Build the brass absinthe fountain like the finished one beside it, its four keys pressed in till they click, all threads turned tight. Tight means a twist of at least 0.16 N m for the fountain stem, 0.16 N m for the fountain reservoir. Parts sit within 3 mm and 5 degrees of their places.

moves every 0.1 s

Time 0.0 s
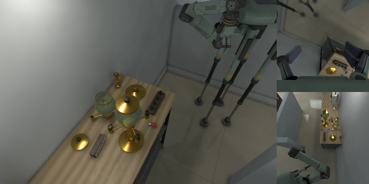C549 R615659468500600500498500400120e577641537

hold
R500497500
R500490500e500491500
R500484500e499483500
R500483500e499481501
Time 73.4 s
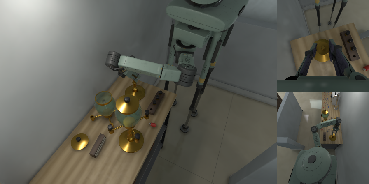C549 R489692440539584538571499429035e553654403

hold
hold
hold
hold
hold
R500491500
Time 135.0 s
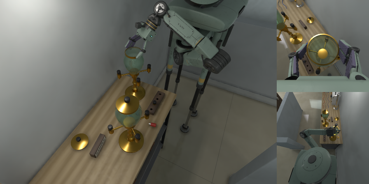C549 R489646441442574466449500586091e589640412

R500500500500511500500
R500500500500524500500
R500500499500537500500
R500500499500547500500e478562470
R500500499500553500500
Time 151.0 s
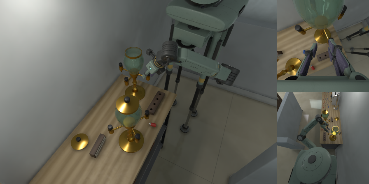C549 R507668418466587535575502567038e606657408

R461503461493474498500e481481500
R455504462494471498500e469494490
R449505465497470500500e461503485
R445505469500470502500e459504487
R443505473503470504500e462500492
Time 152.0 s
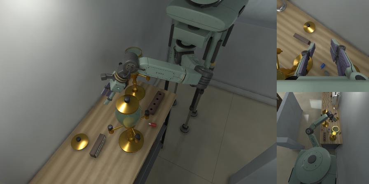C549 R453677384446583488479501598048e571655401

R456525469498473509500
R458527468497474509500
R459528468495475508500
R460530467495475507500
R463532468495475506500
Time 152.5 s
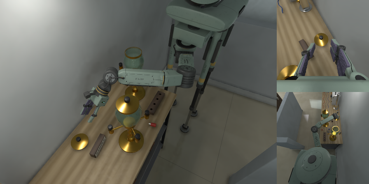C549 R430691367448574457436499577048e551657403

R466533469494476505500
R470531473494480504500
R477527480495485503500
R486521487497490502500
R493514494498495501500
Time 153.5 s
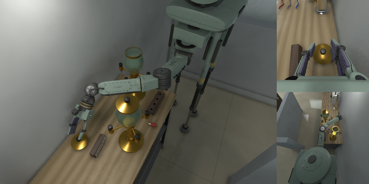C549 R415708353463567435413500550048e527666409

R499507500
R499515500
R499522500
R500522500500500500464
R500517501
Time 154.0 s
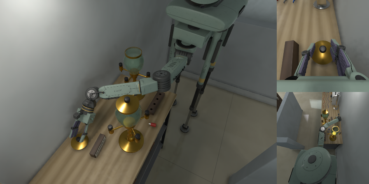C549 R415717353463567435413500550045e526670409

R500511500
hold
R500502500
hold
hold
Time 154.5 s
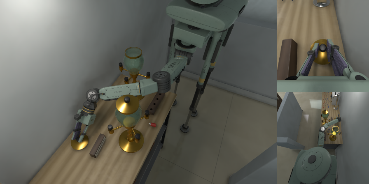C549 R415719353463567435413500550023e526671408

R501490501
R502478503500502500500
R509466509500507500500
R516460517500512499500
R522456523501516498500
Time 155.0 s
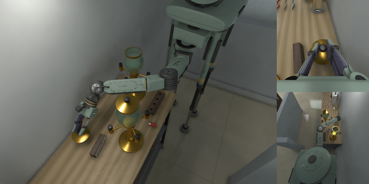C549 R420705358456567440420501560023e534664406

R525454528501519497500
R527454529501521497500e546490489
R527455529501522497500e543496491
R528455528501522497500e540493495
R528455530501522498500
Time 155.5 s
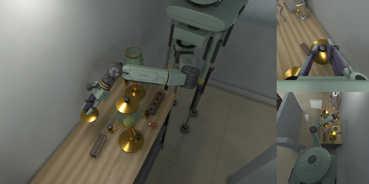C549 R435680374440570462449504586023e558656402

R528456530502523498500
R528457528502523497500
R529456528502524497500
R529457529502524498500
R529458529502524498500
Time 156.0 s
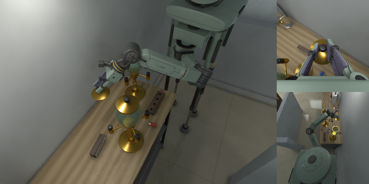C549 R451657390433574492491502600023e571654402

R530458529502524497500
R530460530502525497500
R531461531502526497500
R532463531502526498500
R533465533502527499500
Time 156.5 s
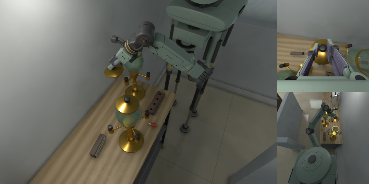C549 R468636406440576524537499593023e570650403

R534471534502527499500
R536476536502528500500e496496502
R538484538503529503500e501506497
R538494538504528505500
R532505533505524506500
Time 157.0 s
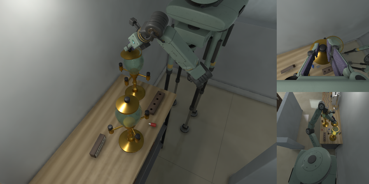C549 R486627424455573551574499567023e570652402

R525511526505519505500
R517512518504513504500
R509509510503507502500
R504505504
hold
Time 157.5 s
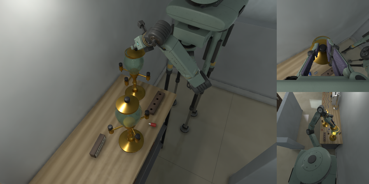C549 R494632433462567564586500551023e571662399

hold
hold
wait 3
R497500505
R494500509
R492500513
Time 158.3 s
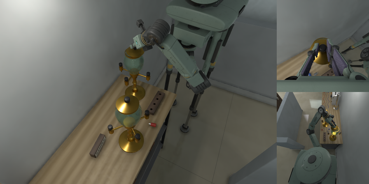C549 R492632435462567564586500551023e571662399

R492501513
R494504510
R496507505
R499507501
R500506500
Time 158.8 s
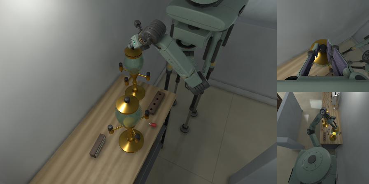C549 R490635439462567564586500551023e570664398

R500505500
R500504500
R500503500
R500502500
hold
hold
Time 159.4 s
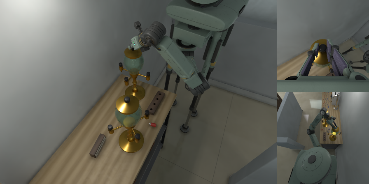C549 R489636439462567564586500551023e570665398

R500501500500501500517
hold
hold
hold
hold
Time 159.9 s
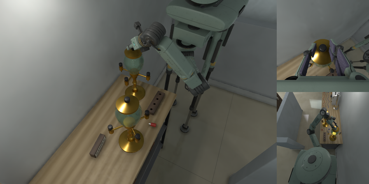C549 R490637439463567564587500550040e570665398

hold
R502492496
R505485493
R508484490499499500500
R511487487499497500540
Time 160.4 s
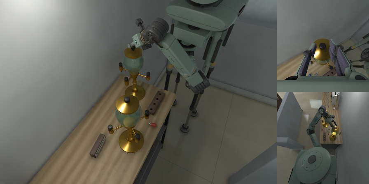C549 R491632437462567564586501550040e570662399

R519492481499494499540
R527495474499492499540
R533495468498490499540e539492506
R534495467498490498534e542487510
R530494472498491498500e533490510
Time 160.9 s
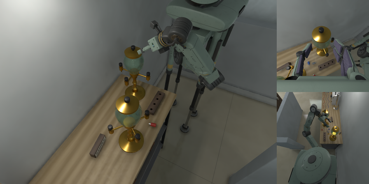C549 R508628421454570555577500564072e586658401

R524496477499493499500e521495506
R515497485499495499500
R510498491
R504499496
R501500498500499500500
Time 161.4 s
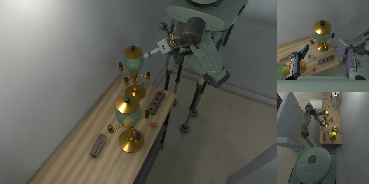C549 R514626415451571551573500569084e592657403

R499501500
hold
hold
R500500500
hold
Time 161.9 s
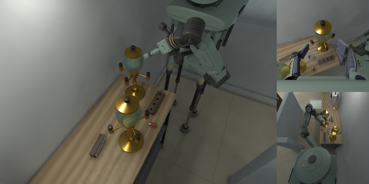C549 R514627415451571551572500569084e593657403

hold
hold
hold
hold
hold
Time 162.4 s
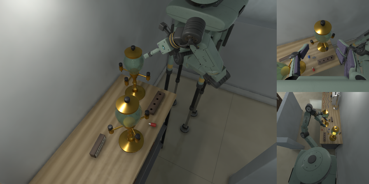C549 R514627415451571551572500569084e593657403

done
